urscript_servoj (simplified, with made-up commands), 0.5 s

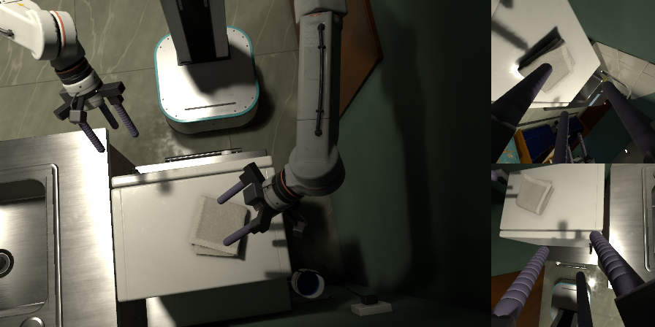R joints 142 57 56 120 76 69 -5, 613 -186 1196, 56 20 -81, 65 -71 27, 76. L joints 124 6 20 47 43 -73 -108, 841 52 1190, 23 -64 -73, 75 -36 56, 93. Torso joints 768. Camera 926 58 2038, -24 4 -97, 14 99 1
right: servoj([2.4866, 0.9895, 0.9778, 2.0981, 1.3351, 1.2024, -0.0850])
right: rq_move(88)
left: servoj([2.1663, 0.1024, 0.3455, 0.8177, 0.7439, -1.2758, -1.8881])
left: rq_move(52)
set_torso([0.768])

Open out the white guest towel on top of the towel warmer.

right: servoj([2.3448, 1.0823, 0.9961, 2.1449, 1.0908, 1.0126, 0.7027])
right: rq_move(106)
left: servoj([1.9360, 0.1862, 0.7069, 0.7301, 0.5391, -1.1015, -2.5868])
left: rq_move(69)
set_torso([0.769])
